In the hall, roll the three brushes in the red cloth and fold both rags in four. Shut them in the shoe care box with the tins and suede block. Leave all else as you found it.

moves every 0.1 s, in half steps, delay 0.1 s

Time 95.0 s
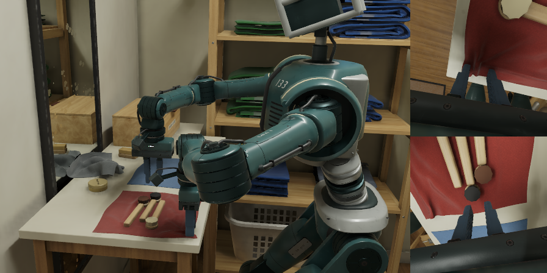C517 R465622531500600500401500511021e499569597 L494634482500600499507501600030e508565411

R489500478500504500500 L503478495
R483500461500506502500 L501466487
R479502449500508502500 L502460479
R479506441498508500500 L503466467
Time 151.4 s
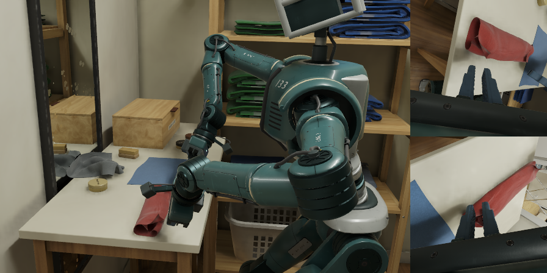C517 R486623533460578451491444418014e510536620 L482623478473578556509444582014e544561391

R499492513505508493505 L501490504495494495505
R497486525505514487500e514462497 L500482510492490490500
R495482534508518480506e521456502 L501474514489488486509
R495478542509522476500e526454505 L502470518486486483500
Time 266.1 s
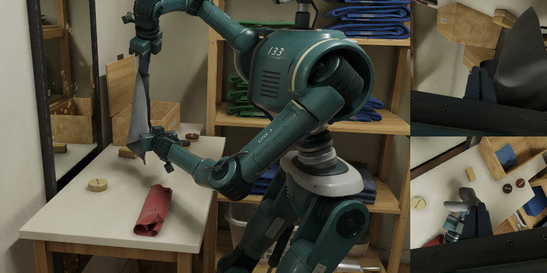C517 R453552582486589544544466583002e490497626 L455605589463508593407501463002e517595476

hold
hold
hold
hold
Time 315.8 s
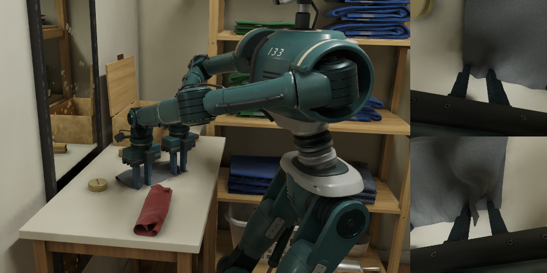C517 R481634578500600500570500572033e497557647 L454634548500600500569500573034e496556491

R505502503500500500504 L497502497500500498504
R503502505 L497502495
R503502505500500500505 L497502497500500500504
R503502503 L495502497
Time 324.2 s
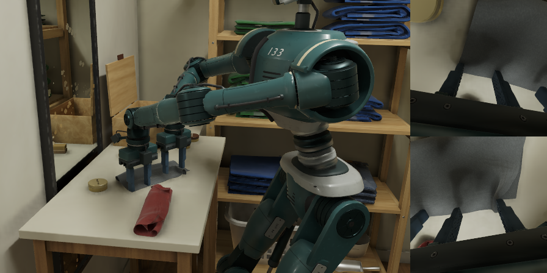C517 R477629572500600500569500572057e493559643 L452634546500600500569500573050e496556490

R494502493500500500496
R495502495
R495502495
hold
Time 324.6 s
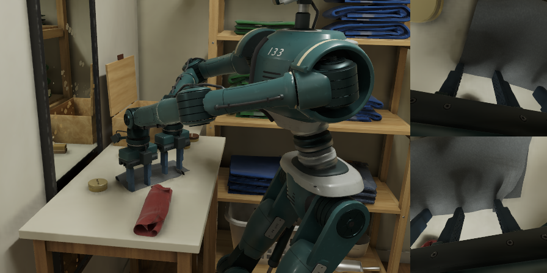C517 R475630571500600500569500572052e492559642 L452634546500600500569500573050e496556490

hold
hold
hold
R500500502498502500494
R500502502498502502488
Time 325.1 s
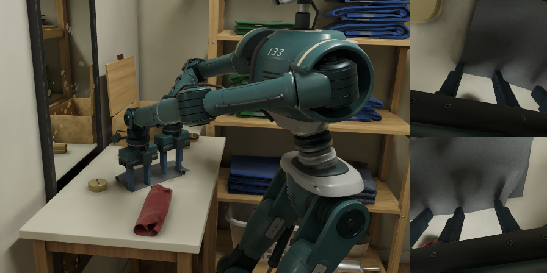C517 R475630571500600499570501572051e492559642 L452634546500600500569500573050e496556490

hold
R500502500500500500500
hold
hold
R500502500500500500494
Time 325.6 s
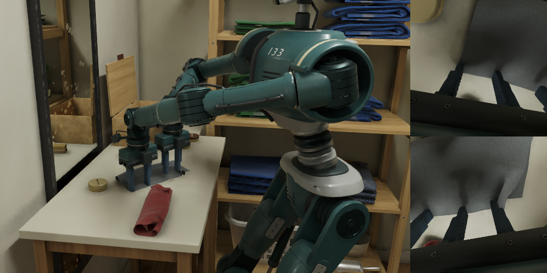C517 R475630571499600499570501572040e492559642 L452634546500600500569500573050e496556490

hold
R500502500500500500494
R500502498
R500504498500500500494
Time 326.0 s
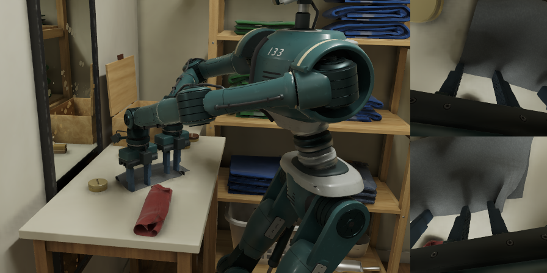C517 R475630571499600499570501572028e492560642 L452634546500600500569500573050e496556490

R500506500
R500506500500500500494
R500504500
R500504500
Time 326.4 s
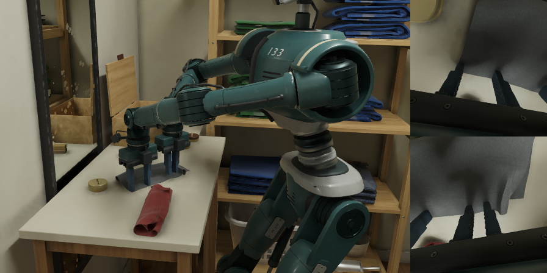C517 R475631571499600499570502572016e492560642 L452634546500600500569500573050e496556490

hold
hold
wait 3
R498498500
hold
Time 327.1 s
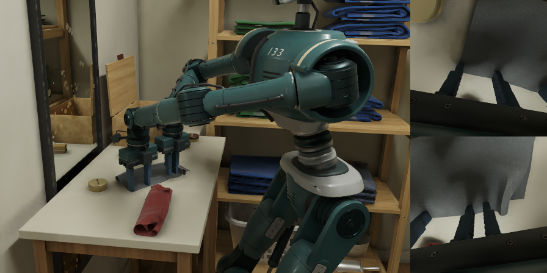C517 R475632571499600499570501572016e492560642 L452634546500600500569500573050e496556490

hold
hold
R502488500502500500506
R504478499502500498520
R506474501
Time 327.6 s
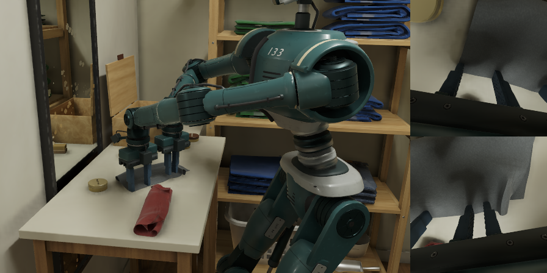C517 R475630571499600500570501572026e492559642 L452634546500600500569500573050e496556490

R511480504500500500523
R513488505
R513498505500500500521
R511506506
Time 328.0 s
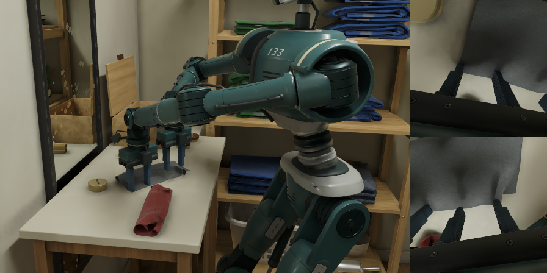C517 R478626571499600500570501572058e493558643 L452634546500600500569500573050e496556490

R511512506500500500505
R507518505
R502520502
R500516500
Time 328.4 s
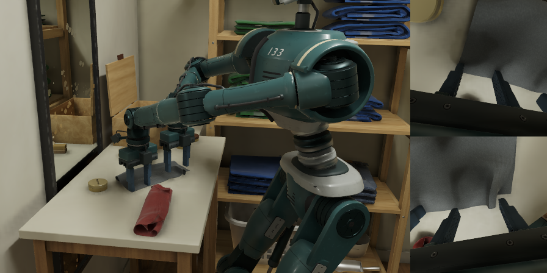C517 R480629572499600500570501572067e494559644 L452634546500600500569500573050e496556490

R498512498500500500495
R497508497e492498493
R494504493500500500491
R492502493
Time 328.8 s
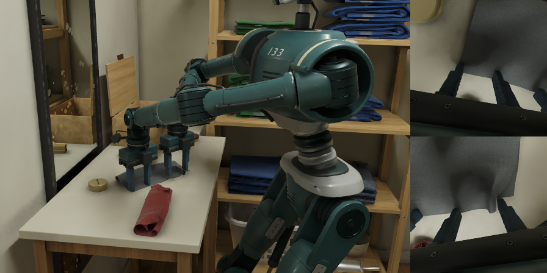C517 R479631572499600500570501572059e493559643 L452634546500600500569500573050e496556490

R492502493500500500496
R492504493
R494504493500500500496
R494504493
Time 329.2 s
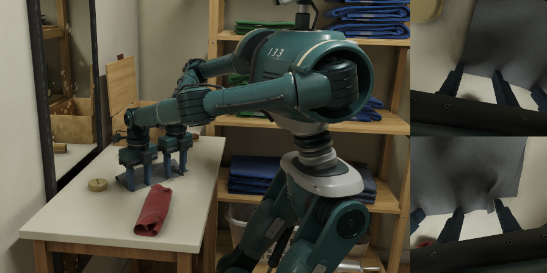C517 R478632570499600500570501571050e492560641 L452634546500600500569500573050e496556490

R492504493500500500494
hold
R497502497
hold
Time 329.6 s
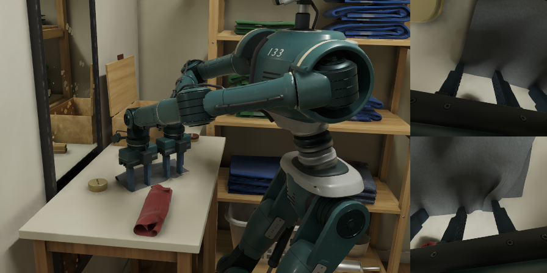C517 R477632569499600500570501571044e491561640 L452634546500600500569500573050e496556490

hold
hold
R500502500500498500503
R502506500
R502510500
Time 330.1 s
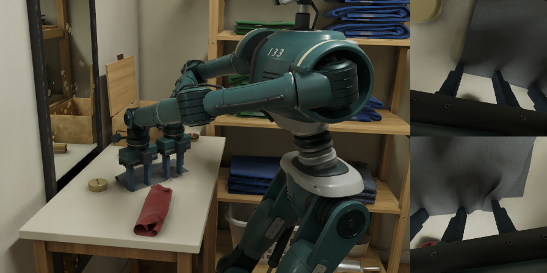C517 R477633569499600500569501572047e491561640 L452634546500600500569500573050e496556490

R500510500
R500508500
hold
hold
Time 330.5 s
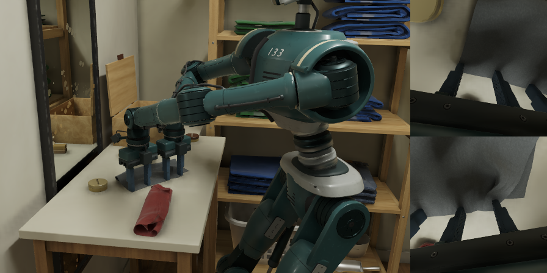C517 R477634569499600500569501572047e491561640 L452634546500600500569500573050e496556490

R500504500
R500502502498500498504
R501502504
R503502505500502500507
R503502505
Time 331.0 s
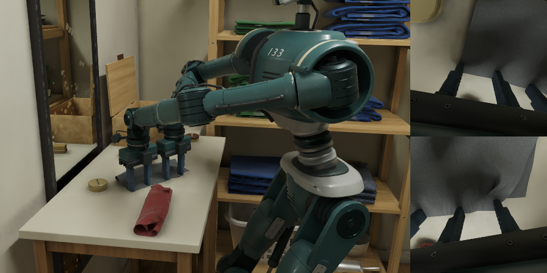C517 R477634569500600499569501572055e491561641 L452634546500600500569500573050e496556490

R503502505500500500505
R503502505
R503502505500500500504
R503502505
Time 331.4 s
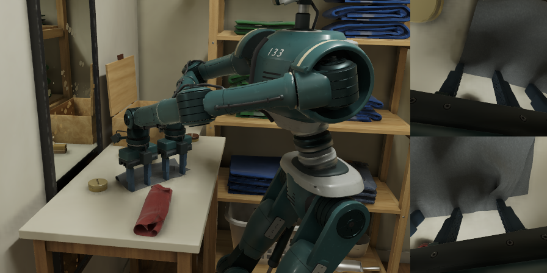C517 R478634570500600500569501572064e492561641 L452634546500600500569500573050e496556490

R503502505500500500505
R503502505
R503502505500500500505
R503502505
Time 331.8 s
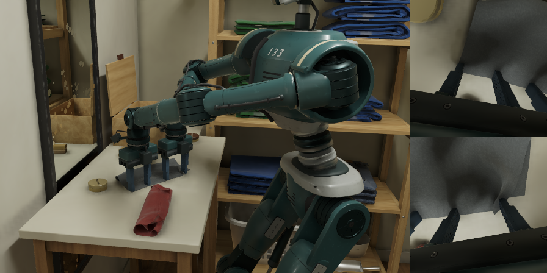C517 R478634571500600500569500572074e493561642 L452634546500600500569500573050e496556490

R503502503500500500504
R503502503
R503502505498500500505
R503502505
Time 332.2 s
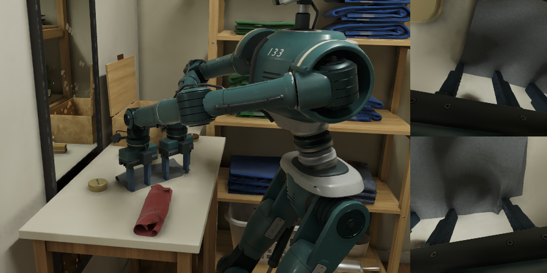C517 R479634572500600500569501572083e494560643 L452634546500600500569500573050e496556490

hold
R500504502
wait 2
R500502502500500500503
R503502505
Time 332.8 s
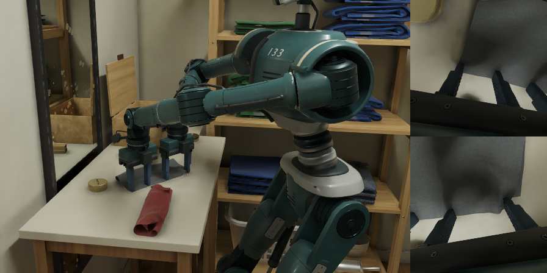C517 R479634573500600499569501572083e494560644 L452634546500600500569500573050e496556490

R503502505500500500505
R503502503
R501502504500500500508
R501502504
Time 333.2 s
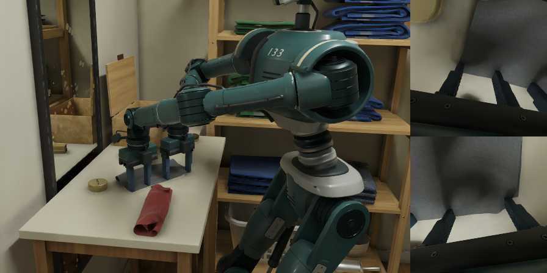C517 R480634574500600500569500572090e495560644 L452634546500600500569500573050e496556490

hold
R500502502
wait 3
R500492500 L500492498
R500480500 L499478496
